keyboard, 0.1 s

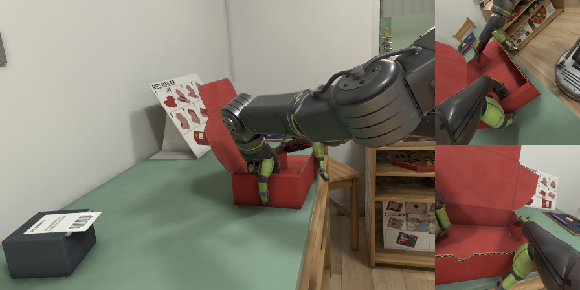R 184 331 935, -47 88 -11, -63 -24 73, 96, tips 15 -37 105, 21 129 107, 4 131 107, -13 131 105, -31 124 85. L 85 329 778, -4 99 -9, -42 -10 -90, 23, tips 15 -23 124, 23 -61 123, 5 -61 122, -11 -46 58, -22 -42 51. Base. Camera 1132, -2 25 97, 100 10 0

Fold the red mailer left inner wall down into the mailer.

L> r3 w1 k1 j1
